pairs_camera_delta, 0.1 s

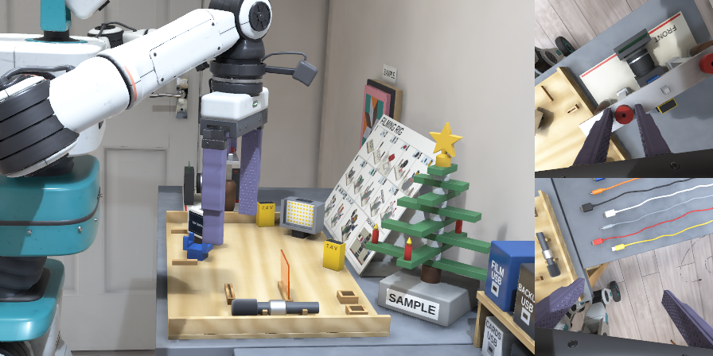R -46 53 972, -5 97 24, -28 21 -94, 128. L -95 -74 1837, -5 97 24, 28 -21 94, 37. Base. Camera 535, 5 -97 -24

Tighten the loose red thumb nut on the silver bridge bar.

R: position x=+0 y=+0 z=+0 | L: rotation rx=+1.3 ry=-24.7 rz=-6.0 | base forward=+0 left=+0 turn_left=+0.0
